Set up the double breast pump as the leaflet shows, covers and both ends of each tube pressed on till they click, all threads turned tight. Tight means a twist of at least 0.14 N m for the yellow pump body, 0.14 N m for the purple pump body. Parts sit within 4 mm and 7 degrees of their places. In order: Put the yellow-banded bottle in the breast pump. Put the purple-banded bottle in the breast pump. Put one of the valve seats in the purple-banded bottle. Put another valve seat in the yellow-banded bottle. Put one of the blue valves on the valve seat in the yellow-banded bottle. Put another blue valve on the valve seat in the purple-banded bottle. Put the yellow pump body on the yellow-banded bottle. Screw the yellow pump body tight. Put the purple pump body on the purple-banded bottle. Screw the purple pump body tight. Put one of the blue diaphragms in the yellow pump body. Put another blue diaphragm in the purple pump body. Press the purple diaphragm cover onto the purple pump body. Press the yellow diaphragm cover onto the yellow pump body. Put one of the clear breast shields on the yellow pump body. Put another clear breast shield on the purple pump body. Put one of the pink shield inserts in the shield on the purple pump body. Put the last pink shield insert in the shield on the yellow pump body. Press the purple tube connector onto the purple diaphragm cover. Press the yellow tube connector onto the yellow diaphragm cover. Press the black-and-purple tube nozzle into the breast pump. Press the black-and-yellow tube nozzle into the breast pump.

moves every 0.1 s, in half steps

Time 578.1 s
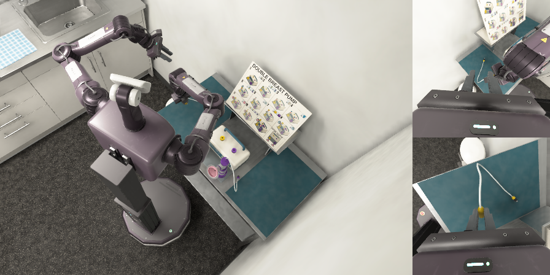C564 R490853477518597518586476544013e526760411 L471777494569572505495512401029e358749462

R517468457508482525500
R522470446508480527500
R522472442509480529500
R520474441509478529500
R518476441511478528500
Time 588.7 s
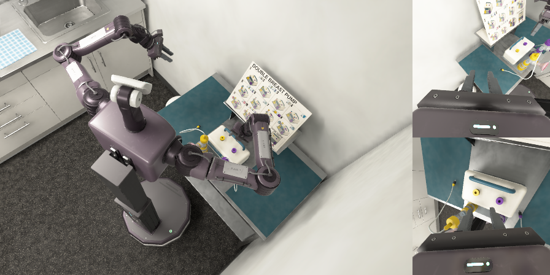C564 R557832411473594519583533455039e571751324 L472777494569572505495512401029e359750463

B498487456
B497484445
B496483440
B496483442
B497486452
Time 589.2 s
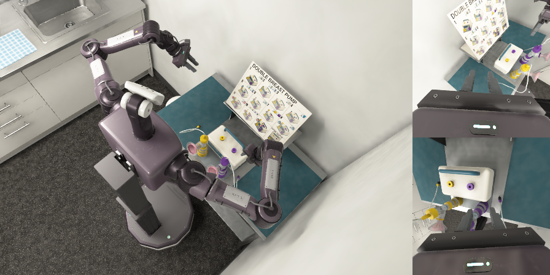C564 R573832378477594525572533439039e567751292 L507777477569572490474512404029e388750471

B499491467
B499496484
hold
hold
hold
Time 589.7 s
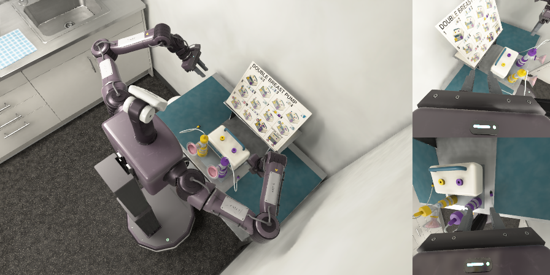C564 R575832369479594526568533434039e565751283 L515777472568572486468512406029e397750472

hold
hold
hold
hold
hold
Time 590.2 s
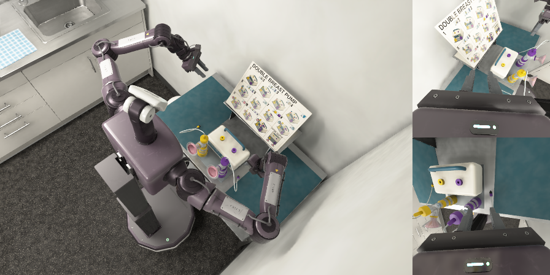C564 R575832368479594526568533434039e565751282 L515777471568572486468512406029e397750472

hold
R497500499 L496502500
R497508499e502510506 L497508497e505512502
R499522498e502524506 L499520496e506524504
R499534498e502536506 L499534498e505536502
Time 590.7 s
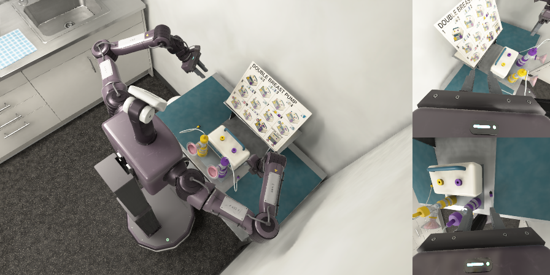C564 R575835369479594526568533434039e565754282 L515780471568572486468512406029e397752472

R497544499e502544506 L500544500e505544502
R497548499e502544506 L497550499e503546501
R497544499e502540506 L497544499e503540501
R497536499e502536506 L497534499e503534501
R497532499e501536504 L497532497e505534502
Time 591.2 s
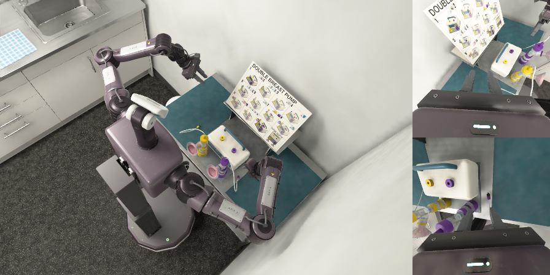C564 R575847369479594526568533434039e565765283 L515792472568572486468512406029e397763472

R497534499e501538504 L497534497e505538502
R499536498e502540506 L497538499e505542502
R499538498e502540506 L497538499e506542504
R497534499e501536504 L499534498e505536502
R497536499e501538504 L499536498e505538502
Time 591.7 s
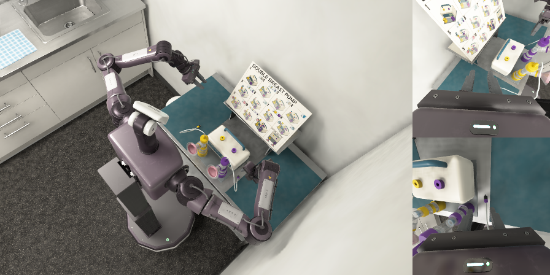C564 R575858369479594526568533434039e565775283 L515803471568572486468512406029e397774472

R497542499e502544506 L497540499e505544502
R497538499e502542506 L497540499e505542502
R497532499e501536504 L497532499e505536502
R499528498e501534504 L497528499e505534502
R499520498e501532504 L497520497e505532502
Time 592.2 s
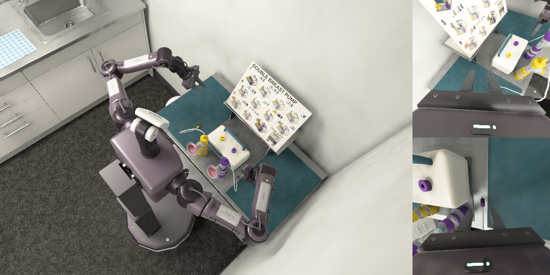C564 R575868369479594526568533434039e565786283 L515813471568572486468512406029e397785472

R497510499 L499508496e508518503
hold
R499498498 L497498499
hold
hold
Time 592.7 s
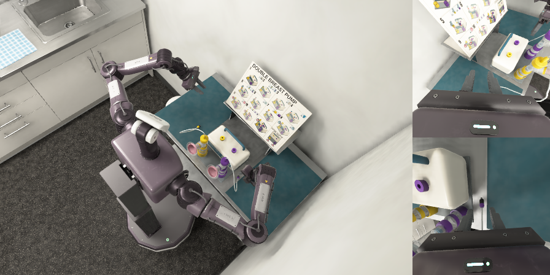C564 R575869369479594526568533434039e565788282 L515814471568572486468512406029e397787473

R493524505
R489550511499502503500
R488558513
R488552513
R488542509
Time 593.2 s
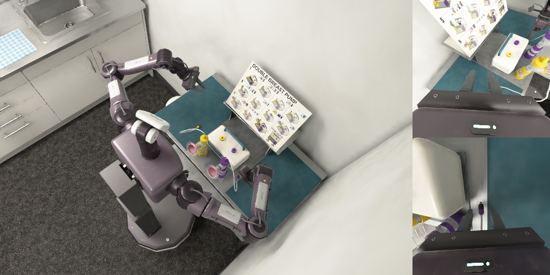C564 R573881372478594525567534434039e567792286 L515814471568572486468512406029e397787473

R490530506
R493516503
hold
hold
R499498498500500500468
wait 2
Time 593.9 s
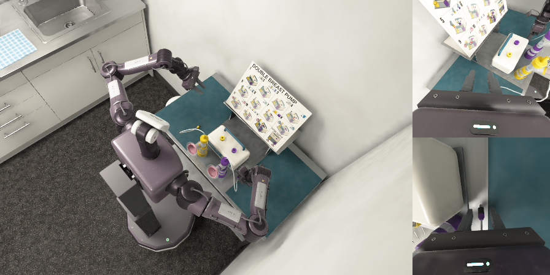C564 R572885373478594526567533434039e567793288 L515814471568572486468512406029e397787473

hold
hold
hold
R499496498 L497500499498498501500
R502472495499504503500 L495510493493490503500
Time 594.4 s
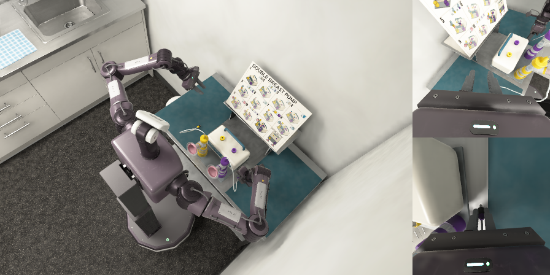C564 R572885372478594525567533434013e567793288 L515814471568572486469511406029e397787472

R506446489496508506500 L490520487485482506510
R506432489492514512500 L487534484477474507500
R503428492486522520500 L486546482473468508500
R503428501483526522500e517476532 L485552484471466509500
R499430513482524520500e516468541 L488552485471466509500
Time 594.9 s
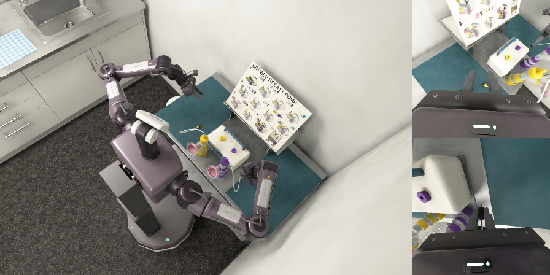C564 R574867371470593521550534420013e568788289 L512825467566574487494489401036e394788471

R493436526482524520500e520464552 L488554485474466510500
R487442539482524520500e519460566 L488554485474466510500
R484454551481524518500e519460576 L488550485473466508500
R480468559479524519500e516462586 L488552485473466508500
R476478565479524517500e511464590 L488552485473466508500
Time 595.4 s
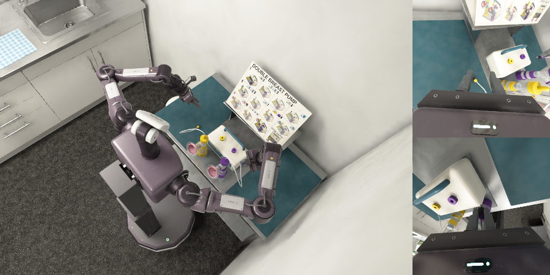C564 R571854381458590514526526407013e573778306 L510838464564576489524466409039e391791470

R475484568479524517500e505468595 L488552485473466508500
R474488566479524517500e498472595 L488552485475466508500
R477490563478522515500e492478600 L490552485475466508500
R479498556479520512500e487484593 L489552483475464508500
R482506548483516511500e484492581 L491552482476464509500
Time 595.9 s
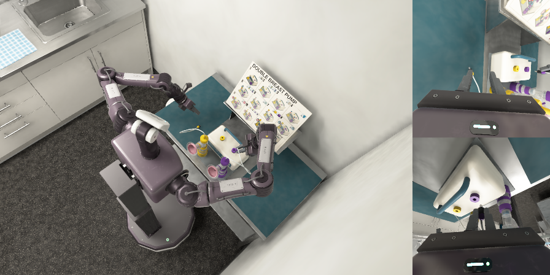C564 R564850401445584504500505400013e572770331 L507855460561579490557448437039e390794469

R489506526490510506500e488496552 L492552484476464509500
R496506506496506501500e493496522 L492552486475464508500
Re496496512 L493552483475466508500
R498500494500500500500 L495550482477466507500
L499546486479468506500
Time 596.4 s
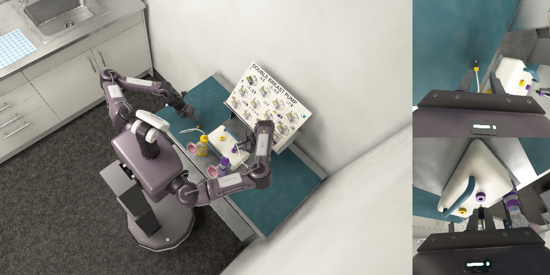C564 R563852405443582503495500400013e570769337 L506870456558581491577442474039e392798469

R499500498 L501538491483472507500
L500522494491484504500
L500508496496494501500
hold
L499498498
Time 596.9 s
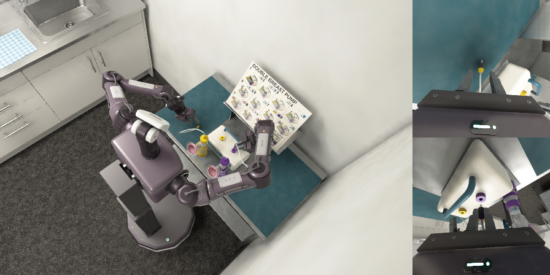C564 R563852405443582503495500400013e570769337 L506876455556582492582443490039e394801469

hold
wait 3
L500498496
hold
R499500496
hold
